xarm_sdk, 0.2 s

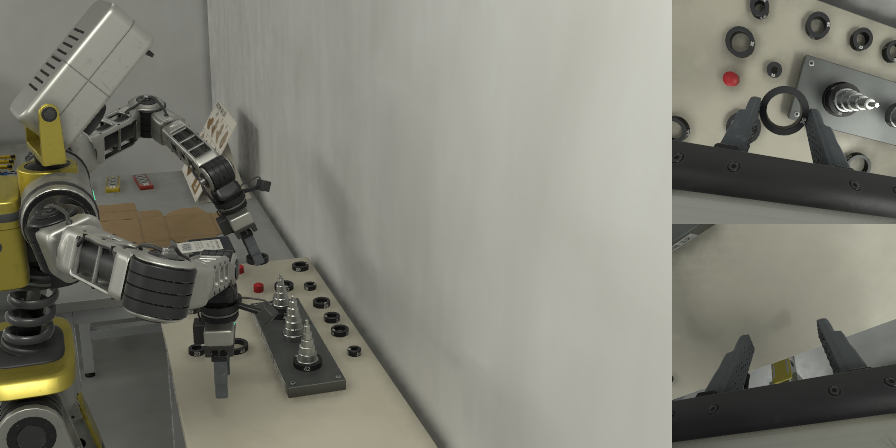R 286 -251 72, 0 0 -100, -26 -97 0, 68. L 449 165 128, 36 0 -93, 0 -100 0, 49. Base. Camera 51 -1527 813, 31 89 -33, 94 -33 0
right.set_servo_cartesian([286.3, -250.9, 72.2, -179.9, 0.3, -14.8])
right.set_gripper_position(526)
left.set_servo_cartesian([449.4, 164.5, 128.1, 179.8, -20.9, -0.2])
left.set_gripper_position(375)
base.move(0.0, 0.0, 0.0)

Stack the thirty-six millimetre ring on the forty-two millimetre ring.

right.set_servo_cartesian([277.2, -254.1, 71.0, -180.1, 0.1, -15.0])
left.set_servo_cartesian([451.4, 110.4, 139.5, 179.9, -20.9, -6.1])
left.set_gripper_position(301)
